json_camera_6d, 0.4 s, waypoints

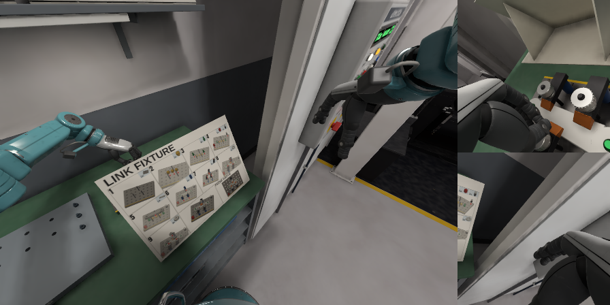R 218 -41 329, 0 72 69, 3 -69 72, 96, tips 15 -12 123, 21 106 124, 4 106 125. L -406 43 633, 1 72 69, -95 23 -23, 0, tips 29 -48 118, 23 -60 124, 6 -62 124. Base. Camera 557, 0 -72 -69
{"right": {"position": [0.218, -0.041, 0.329], "rotation": [-1.000, -0.020, 0.020, 0.028, -0.693, 0.720], "gripper": 0.096, "thumb": [0.015, -0.012, 0.123], "index": [0.021, 0.106, 0.124], "middle": [0.004, 0.106, 0.125]}, "left": {"position": [-0.406, 0.043, 0.633], "rotation": [0.324, 0.651, -0.687, -0.946, 0.228, -0.229], "gripper": 0.000, "thumb": [0.029, -0.048, 0.118], "index": [0.023, -0.060, 0.124], "middle": [0.006, -0.062, 0.124]}, "base": [0.000, 0.000, 0.000]}

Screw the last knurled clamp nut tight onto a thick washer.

{"right": {"position": [0.217, -0.041, 0.330], "rotation": [-1.000, -0.019, 0.021, 0.028, -0.693, 0.721], "gripper": 0.096, "thumb": [0.015, -0.012, 0.123], "index": [0.021, 0.106, 0.124], "middle": [0.004, 0.106, 0.125]}, "left": {"position": [-0.413, 0.041, 0.635], "rotation": [0.740, 0.464, -0.487, -0.673, 0.511, -0.535], "gripper": 0.049, "thumb": [0.009, -0.007, 0.123], "index": [0.024, -0.072, 0.126], "middle": [0.007, -0.073, 0.125]}, "base": [0.000, 0.000, 0.000]}
